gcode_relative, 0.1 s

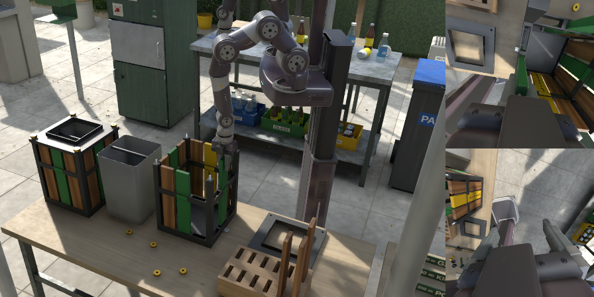R 301 -284 618, 0 0 -100, 0 -100 0, 94. L 303 222 340, 0 0 -100, 89 -45 -1, 20. Base. Camera 347 1718 1323, -2 -86 -51, -100 1 2

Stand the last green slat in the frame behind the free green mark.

T2 G91 G1 X0.1 Y-0.4 Z-7.9 A0.0 B0.0 C0.0 S0.3
